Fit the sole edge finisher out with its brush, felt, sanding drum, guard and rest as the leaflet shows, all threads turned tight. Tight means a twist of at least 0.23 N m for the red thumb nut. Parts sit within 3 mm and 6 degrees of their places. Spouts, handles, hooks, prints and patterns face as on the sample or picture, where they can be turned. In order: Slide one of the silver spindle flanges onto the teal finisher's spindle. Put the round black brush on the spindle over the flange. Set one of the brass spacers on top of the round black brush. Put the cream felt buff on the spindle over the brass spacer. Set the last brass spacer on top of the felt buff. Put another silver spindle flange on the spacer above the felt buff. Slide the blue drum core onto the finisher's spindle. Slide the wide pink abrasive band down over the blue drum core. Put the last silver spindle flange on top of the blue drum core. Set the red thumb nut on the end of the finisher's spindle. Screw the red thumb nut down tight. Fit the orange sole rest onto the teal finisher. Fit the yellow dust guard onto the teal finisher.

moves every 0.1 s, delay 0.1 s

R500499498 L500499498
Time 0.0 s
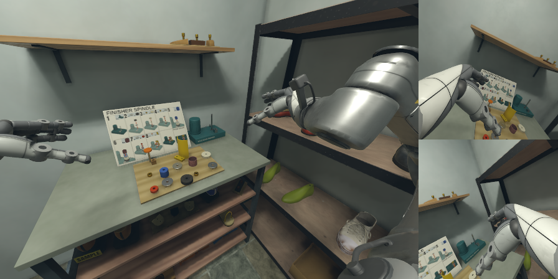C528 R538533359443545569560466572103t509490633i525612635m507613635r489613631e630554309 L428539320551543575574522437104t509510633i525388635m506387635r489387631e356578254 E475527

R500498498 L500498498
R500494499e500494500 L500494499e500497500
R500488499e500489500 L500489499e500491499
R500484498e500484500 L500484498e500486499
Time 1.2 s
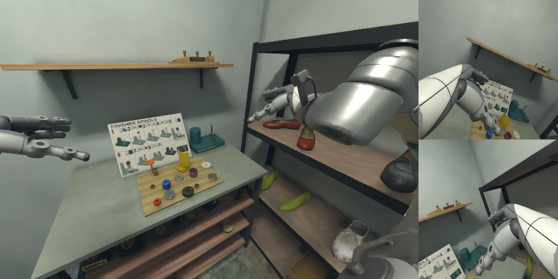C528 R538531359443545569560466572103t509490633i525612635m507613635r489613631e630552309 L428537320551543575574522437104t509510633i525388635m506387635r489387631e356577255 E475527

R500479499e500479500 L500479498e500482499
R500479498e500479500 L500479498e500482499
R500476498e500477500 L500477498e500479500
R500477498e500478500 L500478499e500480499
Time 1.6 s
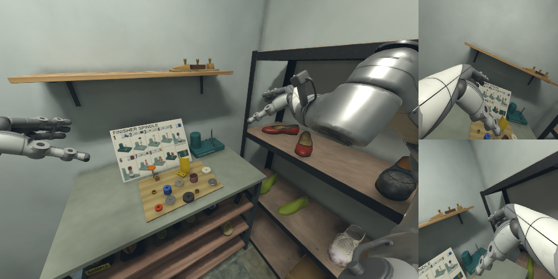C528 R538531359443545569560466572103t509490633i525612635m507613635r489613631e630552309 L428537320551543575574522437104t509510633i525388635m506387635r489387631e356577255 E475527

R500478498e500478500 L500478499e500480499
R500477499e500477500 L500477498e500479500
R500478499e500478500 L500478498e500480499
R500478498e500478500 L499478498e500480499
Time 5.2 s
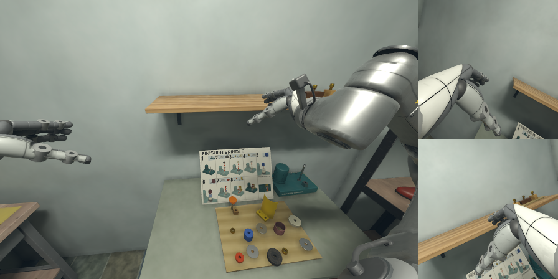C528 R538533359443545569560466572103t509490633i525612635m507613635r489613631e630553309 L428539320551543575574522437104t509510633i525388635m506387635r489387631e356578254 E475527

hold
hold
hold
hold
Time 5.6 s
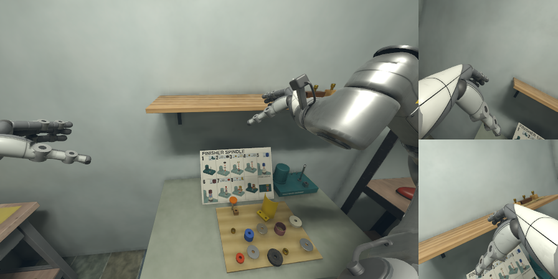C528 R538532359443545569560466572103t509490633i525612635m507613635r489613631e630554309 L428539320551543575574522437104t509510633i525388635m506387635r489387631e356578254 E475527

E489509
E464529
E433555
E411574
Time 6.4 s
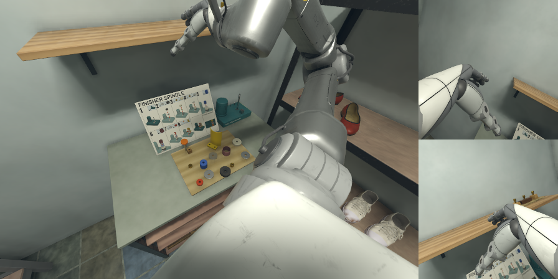C549 R475525366418545535521466592103t509490633i525612635m507613635r489613631e580546363 L394531281512543590595522477104t509510633i525388635m506387635r489387631e360570190 E449549

hold
hold
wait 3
Rm500499500
Ri498500500m499487501r500493501
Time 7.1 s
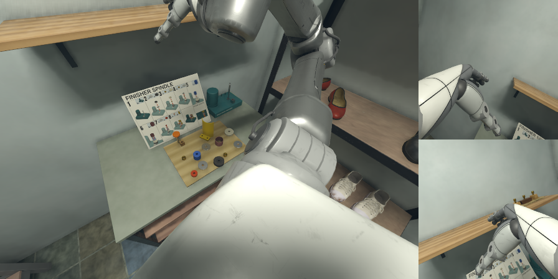C550 R472524365417545534519466592103t509490633i525612635m507613635r489613631e577545365 L393530279510543590595522479104t509510633i525388635m506387635r489387631e361570187 E447550

Ri495500500m498454486r499465497
Ri493500499m499442464r500435471
Ri494500499m501452451r500442448
Rm502479463r503469446
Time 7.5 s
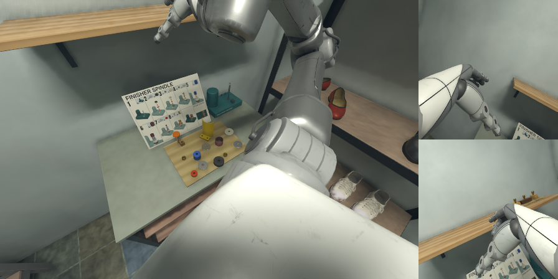C550 R472524365417545534519466592076t509490633i518612634m505553602r488550605e577545365 L393530279510543590595522479104t509510633i525388635m506387635r489387631e361570187 E447550

Rm501494482r501493467
Ri499500500m501498493
Rm500500495
Rm500500496r500500499
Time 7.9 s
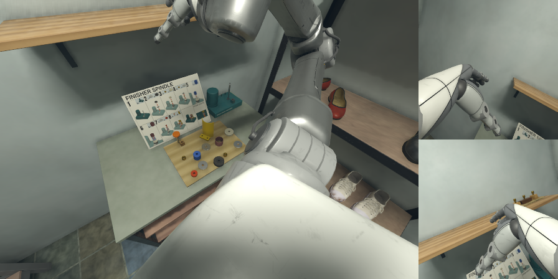C550 R472524365417545534519466592073t509490633i516612634m507547582r489543572e577545365 L393530279510543590595522479104t509510633i525388635m506387635r489387631e361570187 E447550

R500504500499499499500t501505501i500491502
R500513502498498497500t501509501i500488502
R500526506497497495500t502511501i500486501
R499537509495496493500t502510500i500489500
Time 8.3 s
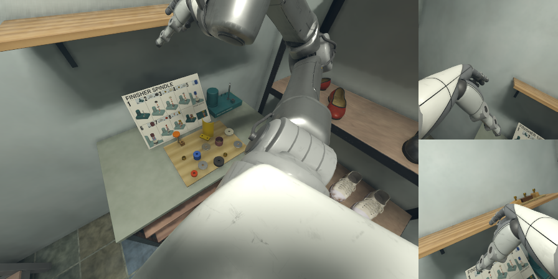C550 R472531367418549530515468594059t510498634i516600636m507547580r489543571e577552365 L393530279510543590595522479104t509510633i525388635m506387635r489387631e361570187 E447550

R499545511494495492500t502509500i500490500
R500549511494495491500t502509500i500496500
R504549509494496491500t501503500i500496500
R507549508494497492500t501503500
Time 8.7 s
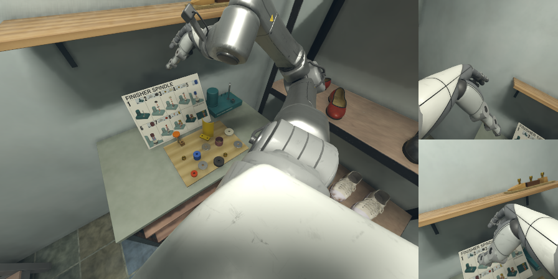C550 R472552371424562519504476597044t512509634i516592636m507547580r489543571e582570360 L393530279510543590595522479104t509510633i525388635m506387635r489387631e361570186 E447550

R510549507494497493500t501503500
R512550506494497493500
R515549504494497493500t500498500
R518547503495498494500t500508499i501490499m500500499r500500499
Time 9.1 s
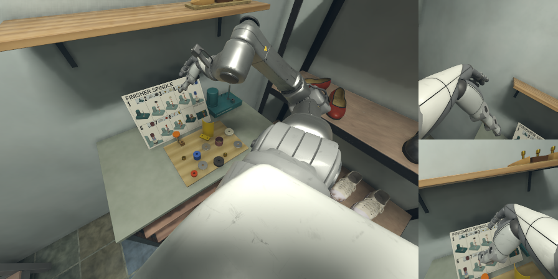C550 R477575374430571509497485599041t512511634i516590636m507547580r489543571e590585350 L393530279510543590595522479104t509510633i525388635m506387635r489387631e361570187 E447550

R521546502495499494500t500499500i500499500m500500501r500501500
R523545500496499494500t500501500i500499500m500500501e521521467
R525544498496500494500i499505500m500500501
R528543497496500494500
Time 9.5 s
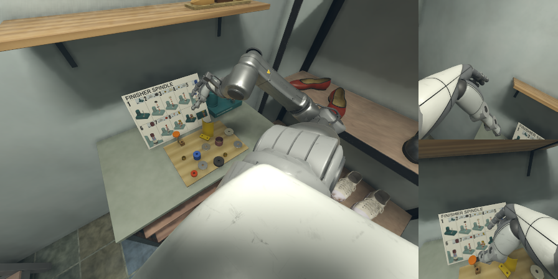C550 R487596375436577503495492600039t512512634i516587636m507547581r489544571e600594334 L393530279510543590595522479104t509510633i525388635m506387635r489387631e360570187 E447550

R531541496496500494500m500500499r500499500
R533539494497501494500i500501500
R533536493498502495500
R533534492498502495500
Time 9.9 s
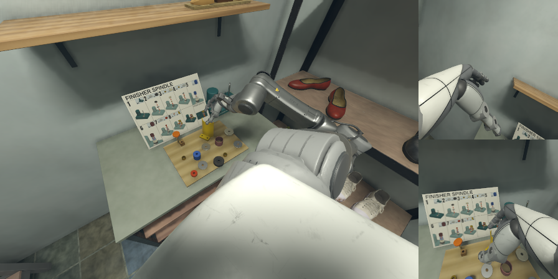C550 R501614373442582500496497600040t512512634i516589635m507547580r489543571e610596316 L393530279510543590595522479104t509510633i525388635m506387635r489387631e360570187 E447550

R528528493498501495500
R520520495498500496500
R511512497
R504504499
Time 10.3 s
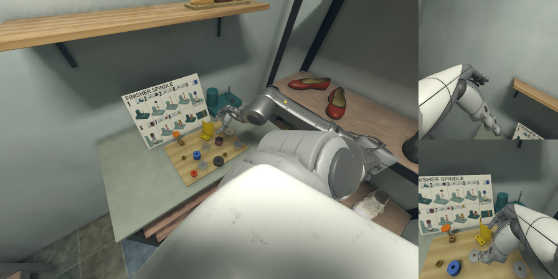C550 R510623371447585498496500600040t512512634i516589635m507547580r489543571e615595306 L392530279510543590595522479104t509510633i525388635m506387635r489387631e360570187 E447550

R502500499
hold
hold
hold
hold
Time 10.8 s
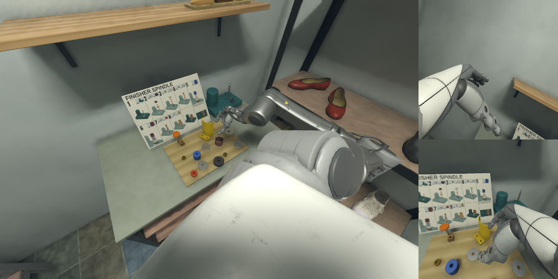C550 R511624371447585498496500600040t512512634i516589635m507547580r489543571e616595306 L392530279510543590595522479104t509510633i525388635m506387635r489387631e360570187 E447550

R500498498
hold
R500498498
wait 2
R508505498501503501500
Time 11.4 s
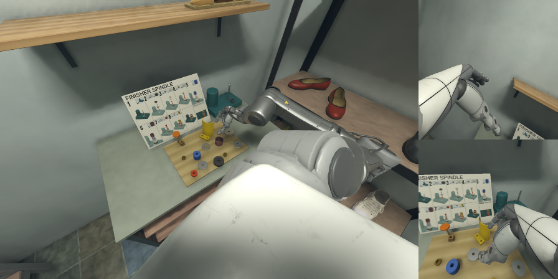C550 R511623370447585498496500600040t512512634i516589635m507547580r489543571e616595306 L392530279510543590595522479104t509510633i525388635m506387635r489387631e360570187 E447550

R518511498501506502500
R528517497501510504500e505512456
R537522497501512506500e503514444
R541526497501514506500e502512439
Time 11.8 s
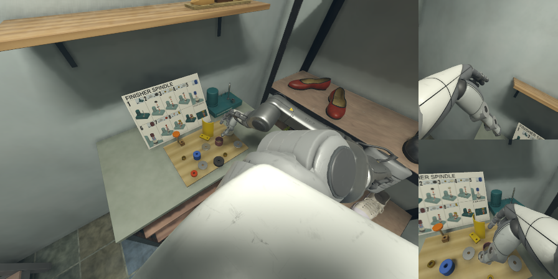C550 R520629370443582505507499600040t512512634i516589635m507547580r489543571e617599288 L393530279510543590595522479104t509510633i525388635m506387635r489387631e360570187 E447550

R543527497502514506500e498508442
R542528497502514506500
R542528497501515506500
R540526497501514506500
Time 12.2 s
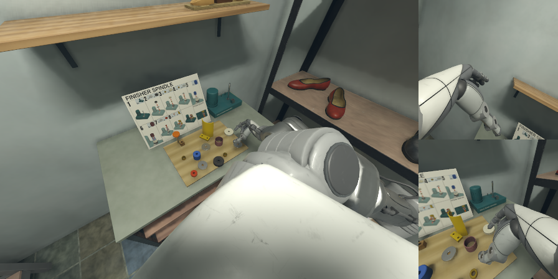C550 R538641370438576519528499596040t512512634i516589635m507547580r489543571e615602265 L392530279510543590595522479104t509510633i525388635m506387635r489387631e360570187 E447550

R537524497502513506500
R528518497501510504500
R519512498500506502500
R509506499500503501500
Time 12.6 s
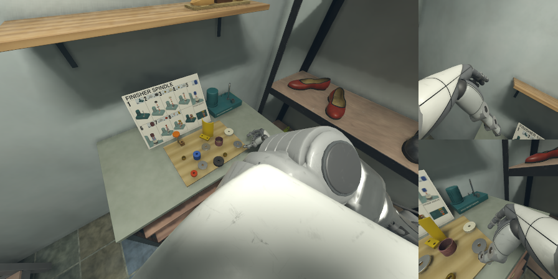C550 R552650369437571531544500590040t512512634i516589635m507547580r489543571e612602255 L392530280510543590595522479104t509510633i525388635m506387635r489387631e360570187 E447550

hold
hold
hold
R494505503
